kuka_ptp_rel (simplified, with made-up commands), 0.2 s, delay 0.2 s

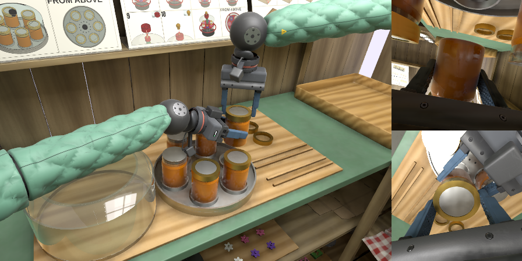R joints 124 34 -113 107 -64 80 101, 713 -77 213, 0 0 -100, 58 82 0, 70. L joints 94 41 -96 111 141 -28 125, 713 -73 156, -4 -93 -37, 100 -4 0, 67. Torso joints 497. Base. Camera 191 332 559, 74 -39 -54, -45 -89 3

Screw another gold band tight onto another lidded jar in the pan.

R: PTP_REL {A1 1.91, A2 -0.72, A3 -2.42, A4 0.26, A5 1.22, A6 -1.97, A7 17.81}
R: GRIP(58.0)
L: GRIP(56.2)
